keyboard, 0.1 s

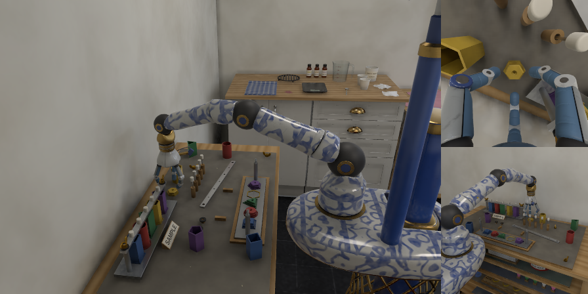R -222 734 1168, 1 100 1, -14 1 -99, 54, tips 0 -35 147, 31 18 147, -30 18 147. Base. Camera 1681, -2 45 89, 100 4 0

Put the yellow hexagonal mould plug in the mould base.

> f4 x1
